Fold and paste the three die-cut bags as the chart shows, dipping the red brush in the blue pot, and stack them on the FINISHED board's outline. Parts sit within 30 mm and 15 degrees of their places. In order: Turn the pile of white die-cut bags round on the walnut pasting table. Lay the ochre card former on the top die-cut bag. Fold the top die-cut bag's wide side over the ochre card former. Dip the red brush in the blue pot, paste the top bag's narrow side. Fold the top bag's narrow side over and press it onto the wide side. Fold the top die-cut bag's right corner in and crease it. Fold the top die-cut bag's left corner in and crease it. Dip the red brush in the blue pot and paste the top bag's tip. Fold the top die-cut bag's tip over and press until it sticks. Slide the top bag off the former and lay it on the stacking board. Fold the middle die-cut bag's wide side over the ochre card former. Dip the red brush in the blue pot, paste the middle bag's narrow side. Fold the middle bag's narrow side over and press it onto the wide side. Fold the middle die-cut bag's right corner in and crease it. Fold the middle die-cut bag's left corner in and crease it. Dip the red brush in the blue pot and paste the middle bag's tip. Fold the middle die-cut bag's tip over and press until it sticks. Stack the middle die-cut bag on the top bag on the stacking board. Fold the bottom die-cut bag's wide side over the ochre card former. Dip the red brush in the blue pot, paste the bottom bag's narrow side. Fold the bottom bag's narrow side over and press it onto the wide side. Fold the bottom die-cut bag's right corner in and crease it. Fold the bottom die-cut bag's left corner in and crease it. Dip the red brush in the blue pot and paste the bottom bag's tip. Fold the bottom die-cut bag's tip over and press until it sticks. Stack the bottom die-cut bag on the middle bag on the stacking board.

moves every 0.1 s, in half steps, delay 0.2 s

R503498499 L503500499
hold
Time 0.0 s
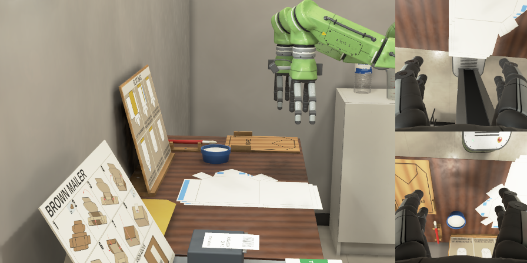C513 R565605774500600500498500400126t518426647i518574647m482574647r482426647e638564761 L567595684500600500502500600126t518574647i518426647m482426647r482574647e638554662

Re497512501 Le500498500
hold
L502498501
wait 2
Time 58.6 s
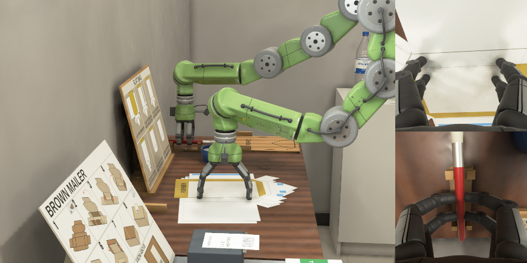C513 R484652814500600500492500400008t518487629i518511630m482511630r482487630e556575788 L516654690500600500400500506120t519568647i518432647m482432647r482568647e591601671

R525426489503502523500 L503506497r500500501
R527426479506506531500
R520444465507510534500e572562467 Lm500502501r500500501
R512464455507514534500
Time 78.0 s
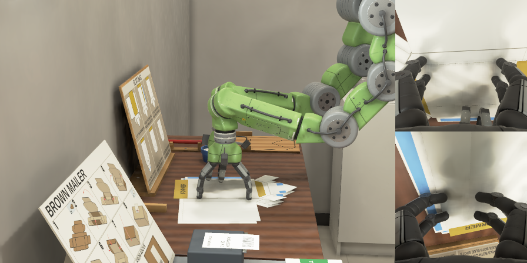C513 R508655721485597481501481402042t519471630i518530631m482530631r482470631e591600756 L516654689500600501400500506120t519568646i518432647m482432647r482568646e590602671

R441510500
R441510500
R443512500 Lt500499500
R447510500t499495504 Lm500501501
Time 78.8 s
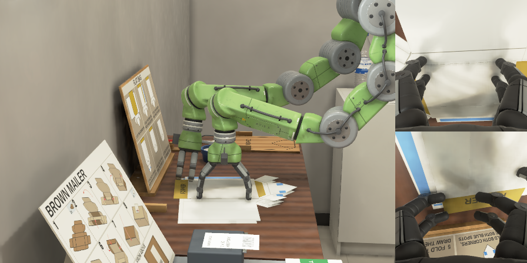C513 R487655721486597482501482402046t518468632i518530631m482530631r482470631e571590752 L516654689500600500400500506119t518567647i518432647m482431647r482568646e590602671

R506512452505500502500t500501500
R505516480t500502500 Lt500501500
R502514496500500500500t500502500
R504512500t500503500
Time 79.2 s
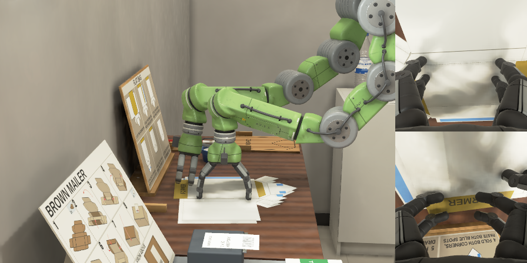C513 R487655712484598486502486401048t518466632i518530631m482530631r482470631e570588747 L516654689500600500400500506119t519567647i518432647m482431647r482568646e590602671

R520512500
R538510499t501503500
R548510500t501502501 Lt499501500m500503500
R548508502
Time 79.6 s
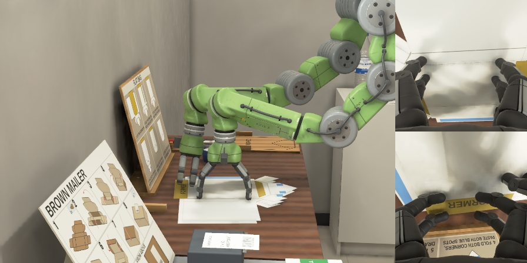C513 R489655712484598487502487401044t518470631i518530631m482530631r482470631e570589747 L516654689500600500400500506119t519567647i518432647m482431647r482568646e590602671

R550508501 Lt500501500m500503501
R548508500 Lt500501500
R548508502t500498501
R547508504t500497501
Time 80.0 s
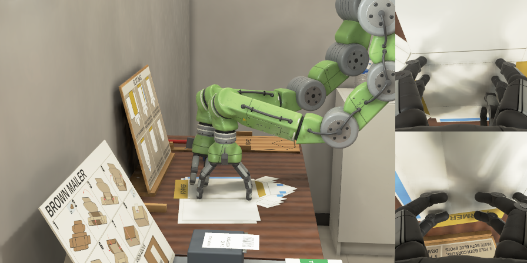C513 R499656712484598486502486401041t519472630i518529631m482530631r482470631e579594749 L516654689500600500400500506120t518568647i518432647m482431646r482568646e590602671

R548508502
R548508500t500496502
R548508502m500501500 Lm500504502
R547508504 Lt501501500
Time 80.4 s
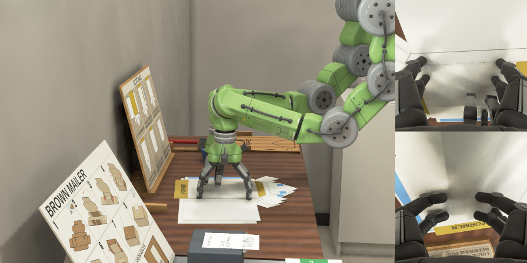C513 R508656713484598486501486401042t519471630i518530631m482529631r482470631e587597751 L516654689500600500400500506120t518568647i518432647m482431646r482568646e590602671

R547508504t500497502
R548508502
R548508502t499497503
R548508502t499497503
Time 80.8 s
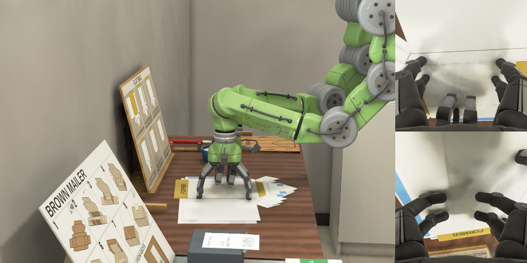C513 R517656713484598486502487401043t519471630i518530631m482530631r482470631e595600753 L516654689500600500400500506120t518568647i518432647m482431647r482568646e590602671

R548508502 Lm500505501
R547508504 Lr500500501
R547510504t500497502
R543508502
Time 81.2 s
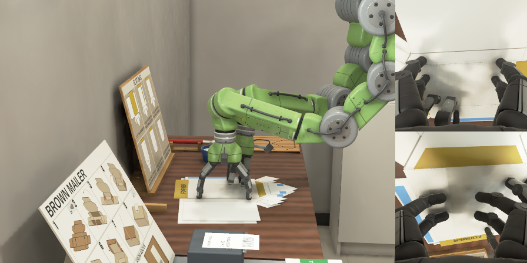C513 R526655713484598486502487401044t518470631i518530631m482530631r482470631e603601756 L516654689500600500400500507120t519568647i518432647m482431646r482568646e590602671

R530500502 Lm500505502
R513492501
R502492501t501498501 Lt500499499
Rt501501499
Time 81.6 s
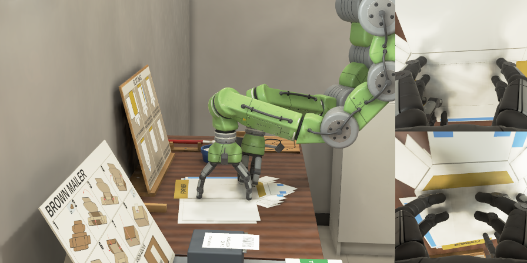C513 R533655713484598486502487401045t518468632i518530631m482530631r482470631e609602759 L516654689500600501400500507121t519569647i518432647m482432646r482568647e590602671

Rt501502498 Lt500499500
Rt500502498
Rt500502499 Lr500500499
hold
hold
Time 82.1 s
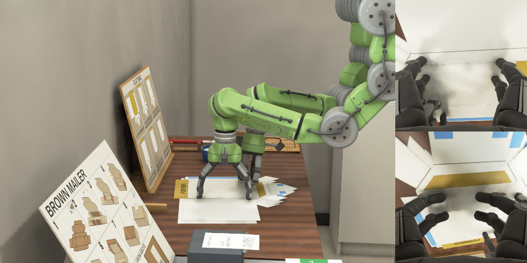C513 R533654713484598486501486401044t519469631i518530631m482530631r482470631e610602759 L516654689500600501400500507119t519568646i518432647m482432646r482568647e590602671

R498500499 Lm500506502
Lt499500500
hold
hold
R506492511500514500500 Lr500499501
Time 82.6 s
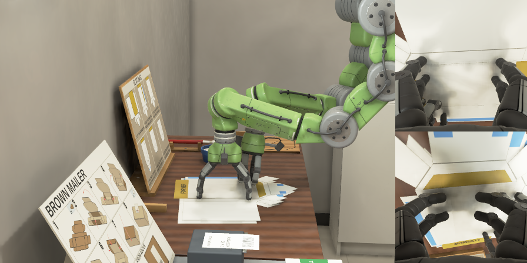C513 R533654713484598486501486401043t519470630i518530631m482530631r482470631e609602759 L516654689500600500400500506119t519568646i518432647m482431646r482568646e590602671

R511486525503530499500 L504510500t500500501
R513484530503536499500
R514484528503536499500 Lm500507502
R516490527503534499500
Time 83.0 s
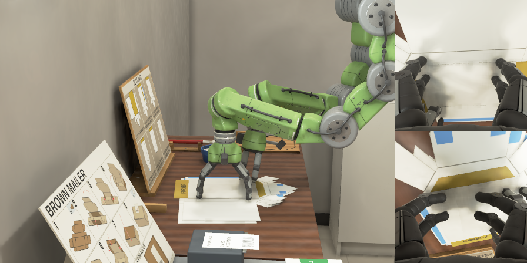C513 R534652716483598489488487402043t519470630i518530631m482530631r482470631e611601760 L516654689500600500400500506120t518568647i518432647m482432647r482568647e590602671

R520496529503534497500
R525502531503536497500
R525506531503536499500
R528508530503536499500
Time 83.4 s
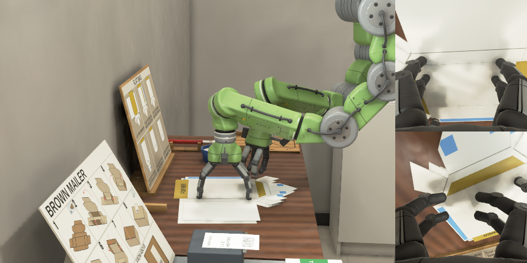C513 R538650723482598495463489408043t519470630i518530631m482530631r482470631e615600762 L516654689500600500400500506120t518568647i518432647m482432647r482568647e590602671

R528506530503536497500 Lt500500499
R528506530502534496500
R526508529501534498500
R525508531501534498500
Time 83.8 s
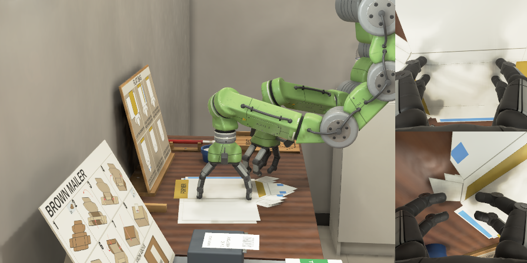C513 R544652729483599502439491421043t519470630i518530631m482530631r482470631e620600765 L516654689500600500400500506120t518568647i518432647m482432647r482568647e590602671

R526508529502534496500
R516514518502522496500
R505520504 Lr500498500
R498518499502500501500
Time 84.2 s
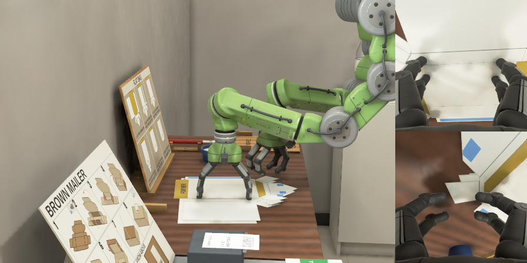C513 R549654736486599506422493438043t519470630i518530631m482530631r482470631e625598768 L516654689500600500400500506120t518568646i518432647m482432647r482568647e590602671

R499514497
Lt500500501
R500502500
Lr500498501
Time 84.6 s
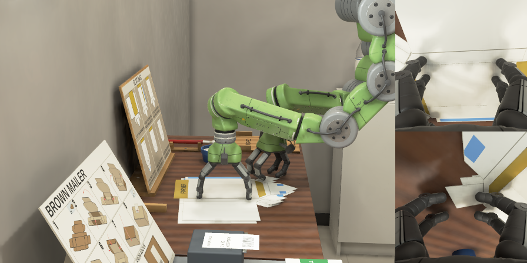C513 R549657736486599507421493439043t519470630i518530631m482530631r482470631e625599768 L516654689500600500400500506120t518568646i518432647m482432646r482568646e590602671

Lr500499501
Rt500499501
R499502497
R499502493 Lr500501500
R496502489 Lr500501500
R493502490497500501500
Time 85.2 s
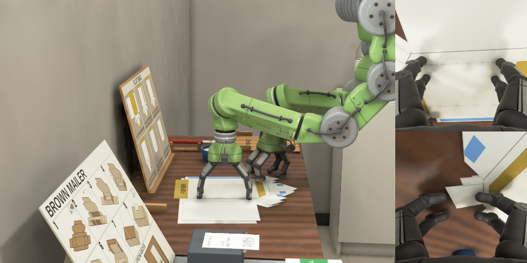C513 R549657736486599507421493439043t519470630i518530631m482530631r482470631e625599768 L516654689500600500400500506120t518568647i518432647m482432647r482568647e590602671

R496496494491500511500t499500501 Lt500499500
R499488497484500521500
R501484498484500521500
R501484498489500515500 Lt500499500
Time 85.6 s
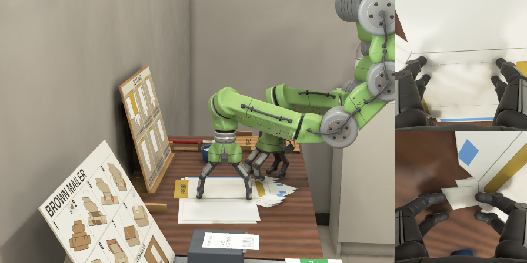C513 R548657734484599504421490439044t518469631i518530631m482530631r482470631e626599768 L516654689500600500400500507120t518568647i518432647m482432647r482568647e590602671

R499488497t500502500
R495488496
R493484492t500503499 Lt500499500r500499500
R490478489503500499500
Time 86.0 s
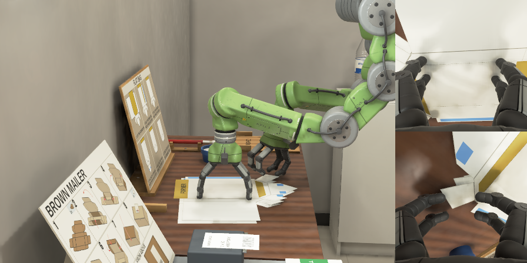C513 R548654734473596496423476440045t518468632i518530631m482530631r482470631e633599771 L516654689500600500400500507120t518568647i518432647m482432647r482568647e590602671

R487476485503500497500t501505499
R484476482502502496500t501505498 Lm500505502
R481480478502502495500t501506498
R479484478505500494500t501507499
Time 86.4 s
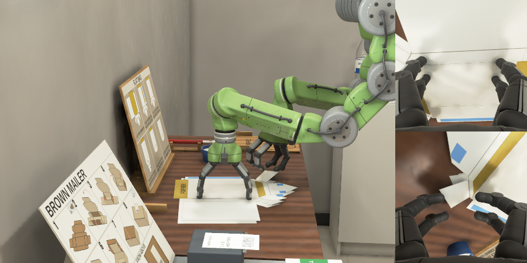C513 R547649732474597498423478440047t518467632i518530631m482530631r482470631e630598770 L516654689500600500400500507120t519568646i518432647m482433647r482568646e590602671

R475490473505498494500t500506500
R473494472504494495500t500505501
R474494475503492497500t500500501
R478496475501492498500t500497501
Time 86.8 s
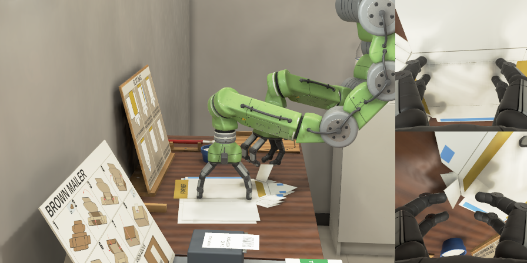C513 R543645728479598500423483438041t519472630i518530631m482530631r482470631e622597766 L516654690500600500400500507120t519568646i518432647m482432647r482568646e590602671

R478508475501490498500
R478518475500490500500
R482524477499490502500t500499500
R485528480497492503500 Lt500500501
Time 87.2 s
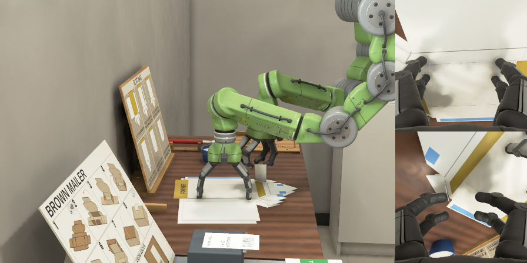C513 R538645723481598501427486433042t519471631i518530631m482530631r482470631e615597761 L516654690500600500400500507119t518568646i518432647m482432647r482568646e590602671

R486526483496496505500
R487522485495498506500
R493518490
R497518497497500503500 Lt500501499
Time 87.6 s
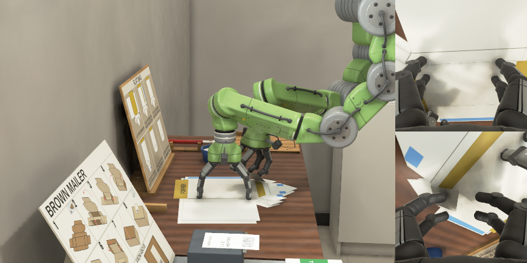C513 R534651719479598498431484430043t519470631i518530631m482530631r482470631e612599760 L516653690500600500400500506119t518568647i518432647m482432647r482568647e590602671

hold
R500504500 Lm500506501
Lr500501500
Lr500500501
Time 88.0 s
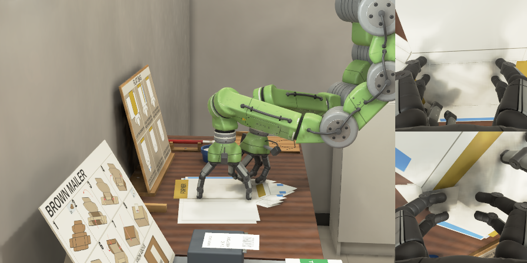C513 R533655717477597496432481430043t519470631i518530631m482530631r482470631e612600760 L516654690500600500400500506120t518568647i518432647m482432647r482568646e590602671

hold
R505500513502500501500
R511500538504500502500 L503514499r500499500
R512506541
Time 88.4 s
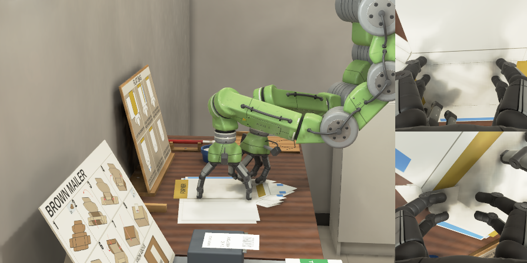C513 R533655717477597496432481430043t519470631i518530631m482530631r482470631e612600760 L516654690500600501400500506120t518568646i518432647m482432646r482568647e590602671

R507516523 L505514498m500506502
R501520507
Rt500497502 Lr500499500
Rt500496504 Lt500499501
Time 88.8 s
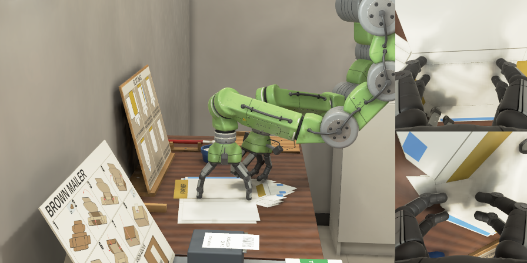C513 R535655723476597497432481429041t519472629i518530631m482530631r482470631e616600763 L516654690500600501400500506120t518569646i518432647m482432646r482569646e590602671

Rt500495505 L503514499m500505502
Rt499494506 Lt500498501
Rt499493506
Rt499493506 Lm500504502
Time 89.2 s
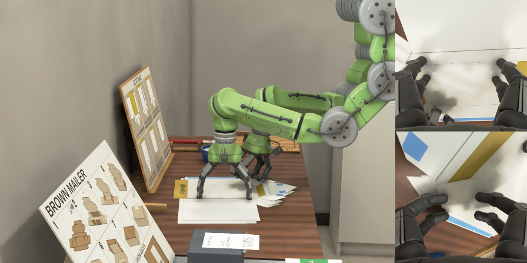C513 R535656724477597497432482429040t519473627i518530631m482530631r482470631e616600762 L516654690500600500400500506121t518569646i518432647m482433646r482569646e590602671

R501514503501500503500t500492506
R501506503t500492507 L503508499
R501494503t500492507 L503498497t500498500m500504502
R501490503t500492506 L503494499
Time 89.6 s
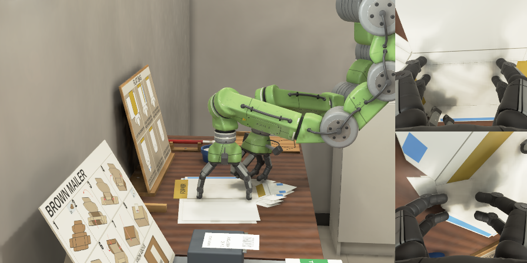C513 R535656723477597497431481430041t518472628i518530631m482530631r482470631e616600762 L516654690500600500400500506120t518569647i518432647m482433647r482568646e590602671

R502494501t500493503
Rt500496501 Lt500501500m500501500
Rt500498500 Lm500497499
Rt500500499 Lm500496498
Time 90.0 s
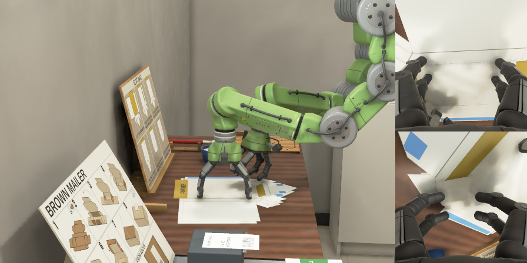C513 R534654724476597498431482430047t518466634i518530631m482530631r482470631e616600763 L516653689500600500400500506118t518567647i518432647m482436648r482568646e590602671

Rt500498499i500503501m500502501r500497501 L503498499t500499500i500501500r500498500
R500490500t500494504i500508508m500508508r500492508e498504499 L503490499t500493500i500507500m500504499r500493500
R500478500t500488510i500513515m500513515r500487515e498504499 L503478499t500487500i500512500m500511500r500487500
R501478503500490500500t500487512i500516513m500516513r500484513 L506478496500488500500i500512500m500512500r500488500
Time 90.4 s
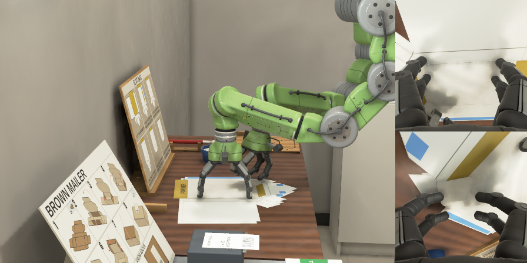C513 R534654724476597498432481430049t518465633i518530631m482530631r482470631e616600763 L517653689500600500400500506119t518568647i518433647m482433647r482567646e591602671

R499486506501474498500t500487508i500516508m500516508r500484508 L511488490503474499500t500493500i500512500m500511500r500488500
R496492509502464496500t500487503i500516502m500516502r500484502 L517494486503464499500t500496500i500512500m500511500r500487500
R494492508500462496500t500485500i500517500m500517500r500483500 L518496484503460499500t500496500i500512497m500512499r500487496
R496492509502464496500t500486500i500514500m500514500r500486500 L516498485503462499500t500494500i500512492m500512495r500488491
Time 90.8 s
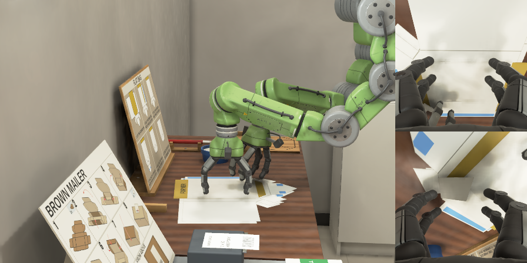C513 R534650724477597496438482424083t518450646i518549646m482549646r482451646e616600763 L518649688500600501400500497092t518555647i518446647m482445647r482553646e591601671

R496492509502464496500 L517498486503462499500t500492500i500513486m500512489r500487485
R496494509502462496500t500496500 L517496486500462500500t500491496i500511487m500512485r500490488
R496494509502462496500 L518496484500462500500t500491493i500503493m500509489r500497493
R496492509503464497500 L520498485503462499500t500491490i500502497m500503495r500498498
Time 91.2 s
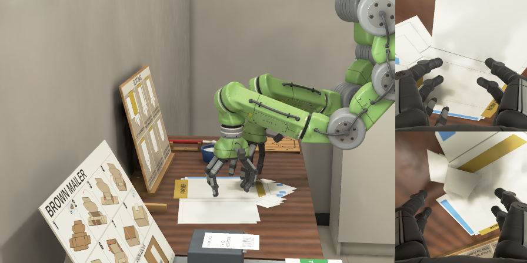C513 R533649726481598491458484411117t518434647i518566647m482566646r482434647e614600762 L521649685500600503404501473072t518549647i518461641m482459644r482538640e595602669

R494492508503464497500 L519498487503462499500t500489488i500501499m500501499
R494494508503462497500 L518498490502462501500t500490495i500506497m500504498r500493498
R493496506503462497500t500501500 L518500490502462501500t500504503i500501500m500501500r500499500
R491498505503464497500 L519500491502462501500t500503501
